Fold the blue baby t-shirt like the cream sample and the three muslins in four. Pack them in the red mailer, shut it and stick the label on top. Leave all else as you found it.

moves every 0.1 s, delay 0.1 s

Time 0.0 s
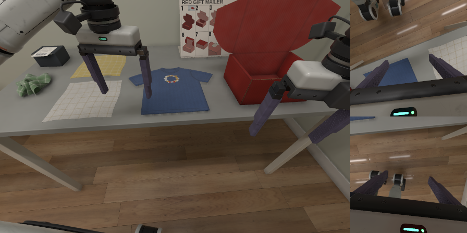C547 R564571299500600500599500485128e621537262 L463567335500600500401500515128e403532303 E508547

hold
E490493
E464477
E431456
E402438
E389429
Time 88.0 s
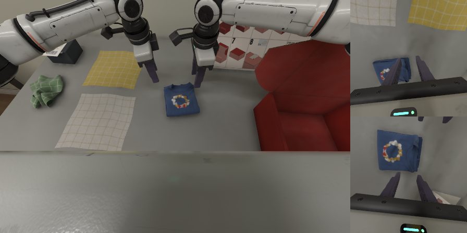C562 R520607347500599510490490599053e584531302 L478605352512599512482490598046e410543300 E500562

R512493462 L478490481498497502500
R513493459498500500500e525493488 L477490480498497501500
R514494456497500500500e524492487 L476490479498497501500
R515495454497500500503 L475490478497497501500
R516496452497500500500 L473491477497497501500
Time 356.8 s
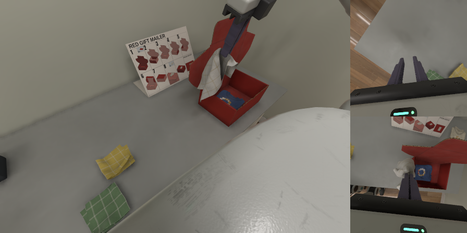C550 R537555359491596528577489563002e605526317 L389612237494600507502493600028e383537158 E464550

R458500468498499505500
R458501469498499505500e484485510
R460500469498500505500
R461500470498500505500
R462501471498499505500
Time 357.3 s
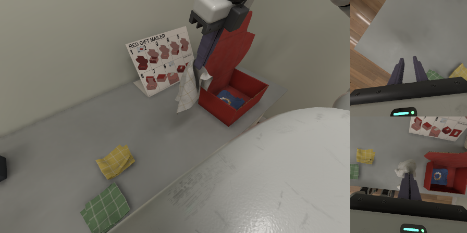C550 R515555342484595525578496563002e595519323 L389612237494600507502493600028e383537158 E464550

R464501472497499504500
R465501472496499503500e473483509
R465503473496500502500
R465504473496500503500
R465506473495499503500
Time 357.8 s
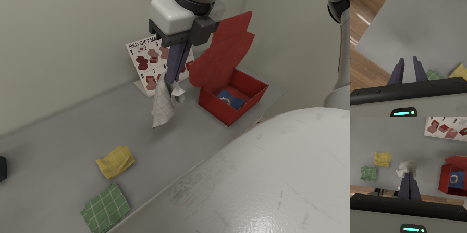C550 R495556327479596520577504563002e580511329 L389612237494600507502493600028e383537158 E464550

R466507473495499503500
R466508473496500503500e467490504
R466509473496500503500e466490502
R466510473496499503500
R466511473496499503500
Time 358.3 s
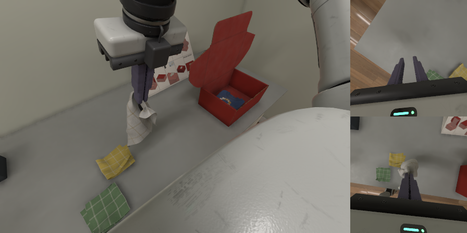C550 R476560312475596513577512563002e562505332 L389612237494600507502493600028e383537158 E464550

R466511473496500503500
R466512473496500502500
R466513473496499502500e465498496
R467513474496499503500
R467512474496500503500
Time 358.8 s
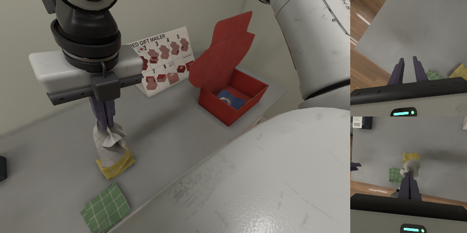C550 R457567297472596506576519563002e541504332 L389612237494600507502493600028e383537158 E464550

R471511477496500503500
R484507487
R495502496
hold
hold
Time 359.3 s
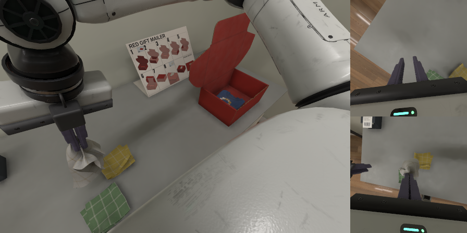C550 R446571288468595501575524562002e529505330 L389612237494600507502493600028e383537158 E464550

hold
hold
E514504
E542514
E575525
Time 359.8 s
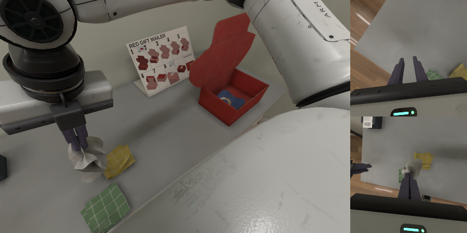C550 R447571288468595501576524561002e530505330 L389612238494600507503493600028e382537160 E465550

E601534
E610537
E599533
E570523
hold
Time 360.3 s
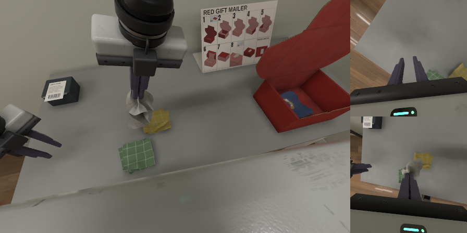C560 R483568309473595517596524514002e576502303 L408609295499600509553493584028e362533231 E495560

hold
hold
hold
hold
hold
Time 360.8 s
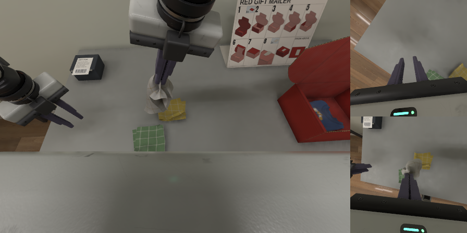C562 R490567311475595520597524506002e582501296 L414608303500600509560493579028e362533243 E500562

hold
hold
hold
hold
hold
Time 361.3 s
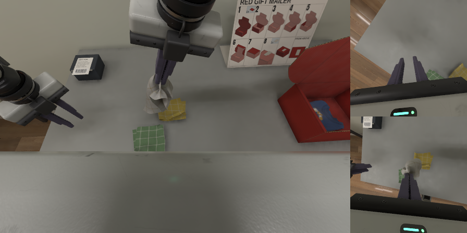C562 R490567311475595520597524506002e582501296 L414608303500600509560493579028e362533243 E500562

hold
hold
hold
hold
hold
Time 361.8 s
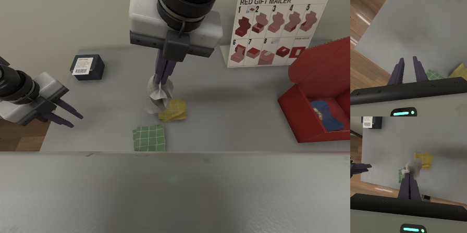C562 R490567311475595520597524506002e582501296 L414608303500600509560493579028e362533243 E500562

hold
hold
hold
hold
hold
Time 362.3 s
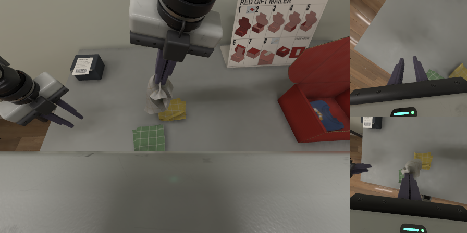C562 R490567311475595520597524506002e582501296 L414608303500600509560493579028e362533243 E500562

hold
hold
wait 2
R500499501500496500500 L507498501498497494504
R499498502500493500500 L514495503496495488503
R499497503500492500500 L516494504495495485500
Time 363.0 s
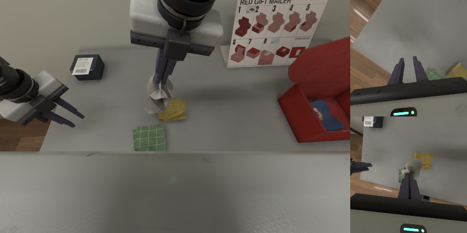C562 R490567311474595519597524510002e582502296 L416608304505600507558491581028e362533243 E500562

R499497504500491500500 L516494503495495485500
R499498503500491500500 L515494502495495485500
R498498503500492500500 L515495503495495485500
R498498503500492500500 L515495503495495486500
R498498503500491500500 L515495503495495486504
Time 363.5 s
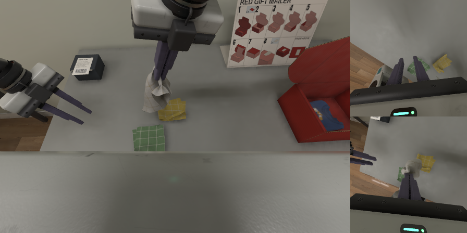C562 R489565313472595514594524525002e583504297 L424605305532595499546485587031e362533243 E500562

R499497503500492501500 L515496502495495485500
R499497503500492501500 L515496501495495485505
R499498502500491500500 L515496501495494486500
R499498502500491499500 L514497502495494486500
R498498503501492500500 L513498501495495485500
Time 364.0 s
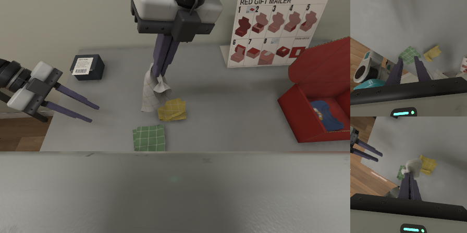C562 R488564314470595509588525540002e583507298 L433602306557582495533483593036e362534243 E500562

R498497503501492500500e500499500 L514498501495495485500
R499497503500492500500 L514497501496495486500
R499498503500491500500 L514498500496495486503
R498498503500491500500 L513498500495495485500
R498498502500492500500 L513498501495495485505
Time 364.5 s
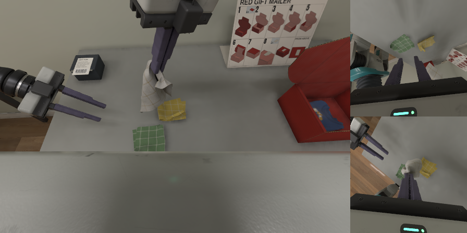C562 R488563316468595505581524554002e582508299 L440601307577563495519485597036e362536243 E500562

R499498503500492500500 L512498501495494486500
R499498503500492500500 L513498500495494486500
R499497503500492500500 L513498501495495485500
R498497502500492500500 L512499501495495486500
R498498502500493500500 L509499501496496488500
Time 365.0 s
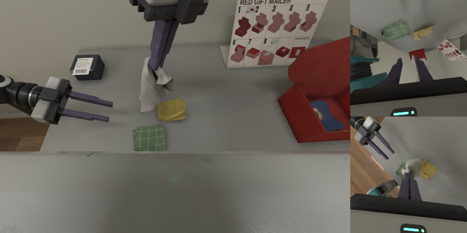C562 R487562318468595500572524565002e581510300 L447600307592539498506491599041e363539245 E500562

R500499502500494500500 L507499500497497491505e501509500
R500499502500495500500 L508500500498497492500e501515495
R499499502500495500500 L508500500498497492503e502521492
R499498502500495500500 L507500500497497491500e504526492
R499498501500494500500 L507500500496496490500e505528490
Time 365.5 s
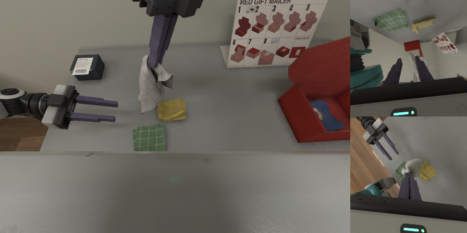C562 R486561319468595496564524573002e579511301 L451600307597523502498496600046e364546244 E500562

R499499501500495500500 L506500500497497492500e504521492
L502500500499498496500e502509496
hold
L500500500
hold
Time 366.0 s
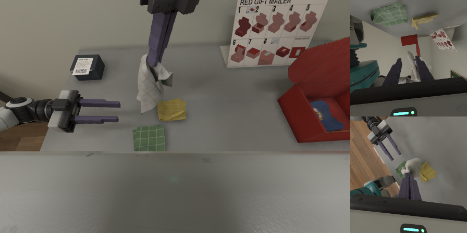C562 R486561319469595494560524576002e578511301 L453600307599514505495500600044e366555241 E500562

hold
hold
hold
hold
hold
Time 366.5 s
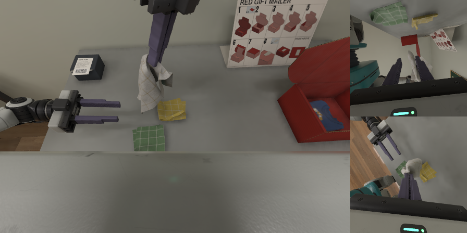C562 R486561319469595494560524576002e578511301 L453600307599514505495500600044e366555241 E500562

hold
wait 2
L508501500500500500503
L515501501500500500496e504512500
L518501501e505515499
L518501500500500500494e505514499
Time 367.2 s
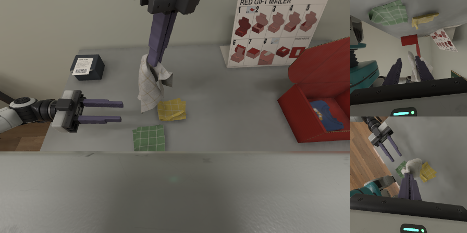C562 R486561319469595494560524576002e578511301 L457600308599514505495500600044e366557241 E500562

L517501500500500500505e505513499
L516501500e506514499
L516502501e506514499
R500500500 L515502501e507515499
L515501501e507515499
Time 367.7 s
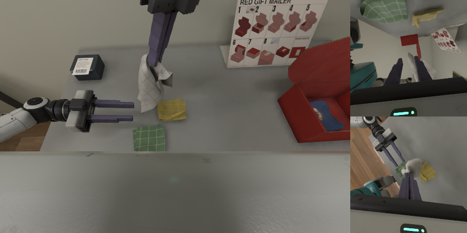C562 R486561319469595494560524576002e578511301 L466601308599514505495500600038e369565241 E500562

L514502501e508514499
L514502501e507511501
L513502501e505508502
L513502501
L512502500
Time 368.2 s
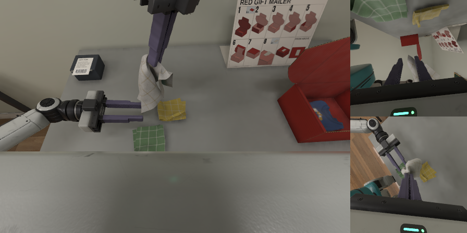C562 R486561319469595494560524576002e578511301 L473602308599514505495500600038e373571241 E500562

L507501500
hold
L500500500
L500500500500500500462
hold
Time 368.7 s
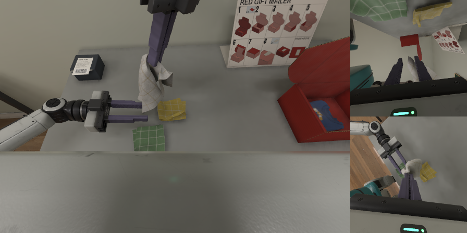C562 R486560319469595494560524576002e578511301 L477602308599514505495500600038e374573242 E500562

hold
hold
hold
hold
hold
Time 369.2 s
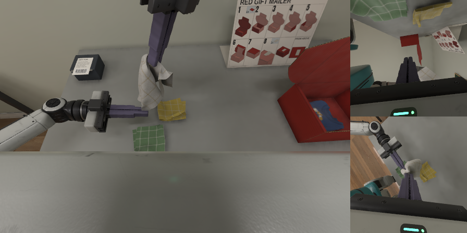C562 R486560319469595494560524576002e578511301 L477602308599514505495500600002e374573242 E500562

hold
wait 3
R499500500 L490493500499500503500
R498500499 L480486499499500506500
R498500499 L476482499500500507500
R498500499 L478482499500500506500
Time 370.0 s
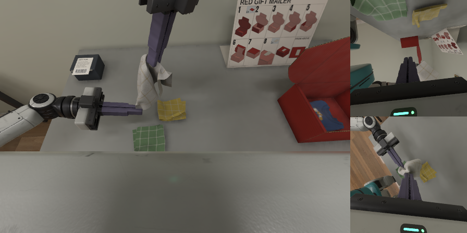C562 R486561319469595494560524576002e577511301 L471598308598520505494500600002e371568241 E500562

R498501499 L479482500500500506500
R497501499 L480482500499500506500
R497501499 L482481500499500506500
R498501499 L484481499500501506500
R498502499 L485481500500501506500
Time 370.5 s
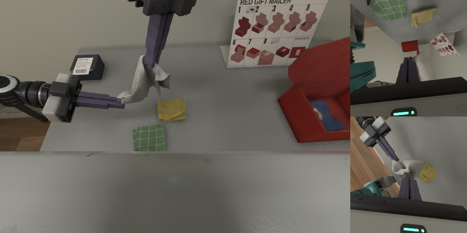C562 R484561318469595494560524576002e576511301 L460588308595531506494500600002e365553239 E500562

R498502498 L486481500499500506500
R498502498500498500500 L488480500499500506500
R498502499500496500500 L489480500500500506500
R497504499500495500500 L490480500500500507500
R497505499500495500500 L490479500499500507500
